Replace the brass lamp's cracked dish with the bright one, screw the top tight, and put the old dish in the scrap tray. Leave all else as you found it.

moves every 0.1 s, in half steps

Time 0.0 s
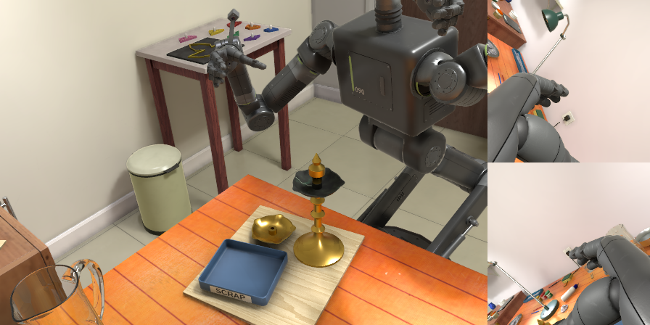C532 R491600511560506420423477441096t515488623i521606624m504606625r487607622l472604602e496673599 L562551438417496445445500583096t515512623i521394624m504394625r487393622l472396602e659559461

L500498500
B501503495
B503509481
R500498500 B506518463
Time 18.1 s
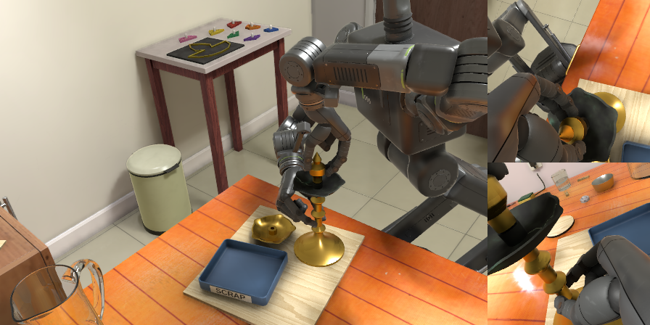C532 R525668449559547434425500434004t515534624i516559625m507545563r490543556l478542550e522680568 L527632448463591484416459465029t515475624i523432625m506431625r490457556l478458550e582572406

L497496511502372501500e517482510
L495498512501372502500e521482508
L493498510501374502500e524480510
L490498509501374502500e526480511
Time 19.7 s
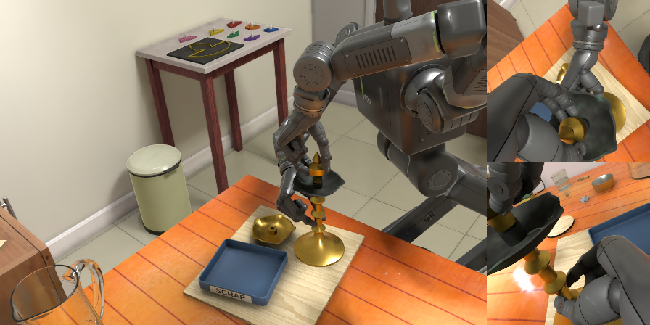C532 R525667449558547434425500434003t515534624i516560625m507545563r490543556l478542550e522680568 L526632448531591473568459439030t515476625i524431625m506431626r490457556l478458550e595556417

L504498505500558500500t500501500i500498500e487532468
L506498507500590500500t500501500i500498500m500498500
L510498505500614500500t499502500i500497500m500497500
L509498504500624500500i500498500
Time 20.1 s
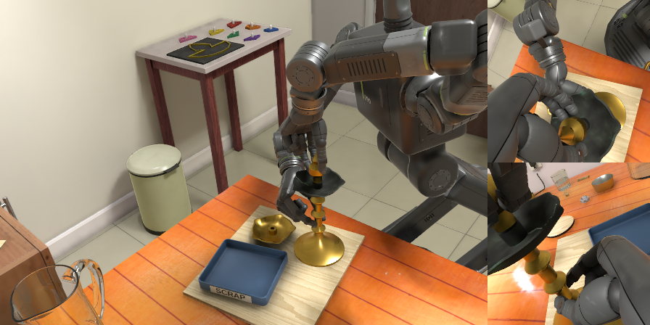C532 R525667449558547434425500434003t515534624i516560625m507545563r490543556l478542550e522680568 L527632449508591460517459410035t515478625i524428625m506428626r490457556l478458550e591563411

L509498502500628500500t499502500i499500500e470536475
L510498499500630500500i499500500r500502502l500501501e471534479
L510498497500628500500t501501500i500499500r500502506l501502505e475528484
L507498496500628500500r500501505l500502504e478520490
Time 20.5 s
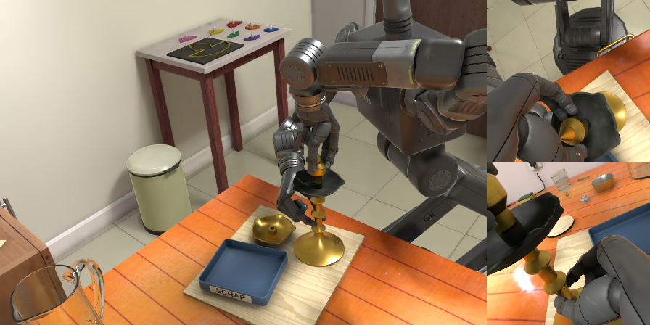C532 R525667449558547434425500434003t515534624i516560625m507545563r490543556l478542550e522680568 L527632448473591469441459431038t515480625i523428625m506427626r490459559l478460553e585569407

L507500494499628498500r500500503l501501506e481518491
L505500494499628498500r500500505e485520490
L502498493500628500500l501501504
L500498494500628500500r500501503l500500502
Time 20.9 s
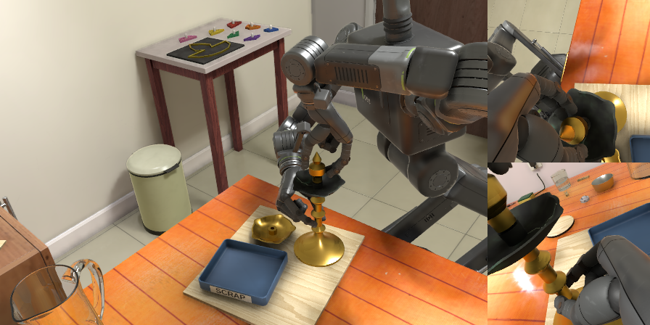C532 R525668449558547434425500434003t515534624i516560625m507545563r490543556l478542550e522681568 L527632448459591502409459503038t515480625i524427625m506427626r490460565l479461559e582573405

L498498492500628500500r500500502l500500501
L496498495499628498500e499526484
L494498495500628500500
L493498498500628500500
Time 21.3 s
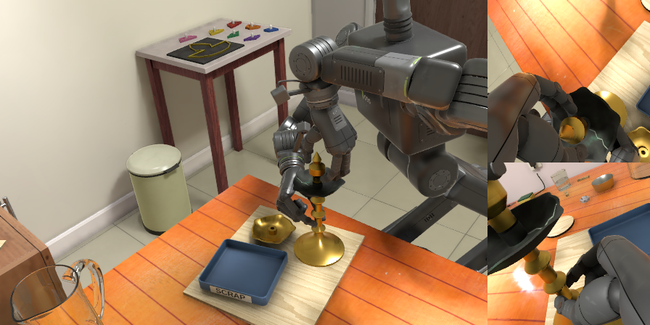C532 R525668449558547434425500434003t515534624i516559625m507545563r490543556l478542550e522680568 L527632447476591533445459573038t515480625i524427625m506427626r490460566l478461559e583578402

L494498500498628501500
L492498500498626501500e510530483
L492498502500626500500e511536480
L491498505500630500500e510534483
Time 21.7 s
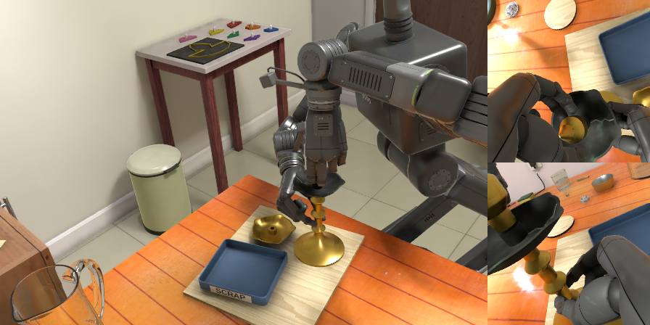C532 R525667449558547434425500434003t515534624i516560625m507545563r490543556l478542550e522680568 L526632447510591540522459588038t515480625i524427625m506427626r490460566l478461559e585584399

L492498509500630500500e511528487
L494498508500628500500e509526489
L496498509500628500500e505526490
L497498511501628502500e504524491
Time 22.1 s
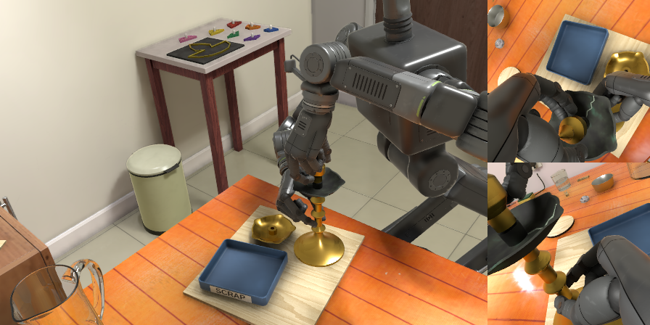C532 R525667449558547434425500434003t515534624i516560625m507545563r490543556l478542550e522680568 L526632448538591517583459538038t515480625i524427625m506427626r490460566l478461559e586589396

L499498513501626502500e500518494
L501498510501612502500e496518495
L502498508500590500500
L503500503500554500500
